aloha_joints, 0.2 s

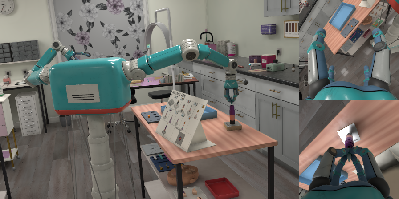R joints 37 112 -84 64 -46 62 8, 201 -797 176, 1 -1 -100, -55 84 -1, 8, tips 0 -11 122, 11 0 122, 0 11 122, -11 0 122. L joints 50 63 -5 113 -62 89 -101, 389 222 434, 9 -76 -64, -96 -23 14, 126, tips 0 73 123, 73 0 123, 0 -73 123, -73 0 123. Torso joints 533. Base. Camera -1762 -783 658, 95 24 -22, 22 -97 -9
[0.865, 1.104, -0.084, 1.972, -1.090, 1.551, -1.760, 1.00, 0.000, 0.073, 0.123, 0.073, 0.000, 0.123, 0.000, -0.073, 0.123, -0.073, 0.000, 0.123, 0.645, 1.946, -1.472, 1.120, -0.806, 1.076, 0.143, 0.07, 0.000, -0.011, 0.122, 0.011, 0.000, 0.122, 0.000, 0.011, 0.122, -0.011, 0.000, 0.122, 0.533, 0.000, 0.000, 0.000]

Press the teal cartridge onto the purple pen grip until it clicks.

[0.866, 1.104, -0.084, 1.972, -1.090, 1.551, -1.760, 1.00, 0.000, 0.073, 0.123, 0.073, 0.000, 0.123, 0.000, -0.073, 0.123, -0.073, 0.000, 0.123, 0.642, 1.941, -1.475, 1.120, -0.803, 1.068, 0.143, 0.00, 0.000, 0.016, 0.100, -0.026, 0.001, 0.086, 0.000, -0.028, 0.084, 0.026, 0.001, 0.087, 0.533, 0.000, 0.000, 0.000]
